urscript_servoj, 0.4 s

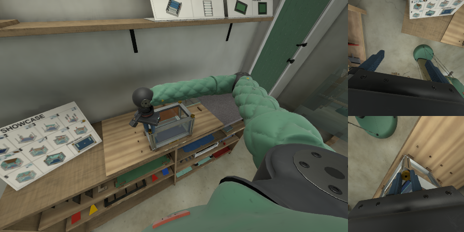R joints 78 45 -84 133 -99 93 -51, 543 -103 1052, 0 0 -100, 68 73 0, 22. L joints 23 113 -1 113 119 -102 21, 496 602 1433, 0 0 -100, 0 -100 0, 110. Torso joints 771. Base. Head -27 43. Camera 134 -33 1535, 64 -33 -69, -45 -89 1
servoj([1.3606, 0.7910, -1.4745, 2.3146, -1.7223, 1.6296, -0.8827]) # right
rq_move(203) # right
servoj([0.4080, 1.9636, -0.0232, 1.9729, 2.0708, -1.7782, 0.3693]) # left
rq_move(0) # left
set_torso([0.771])
set_base([0.000, 0.000, 0.0000])
set_head([-0.4696, 0.7560])

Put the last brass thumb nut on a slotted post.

servoj([1.3226, 0.7889, -1.4324, 2.3155, -1.7303, 1.6582, 0.0098]) # right
rq_move(254) # right
servoj([0.4089, 1.9641, -0.0227, 1.9725, 2.0716, -1.7791, 0.3692]) # left
set_base([0.000, 0.000, -0.0002])
set_head([-0.4672, 0.7554])
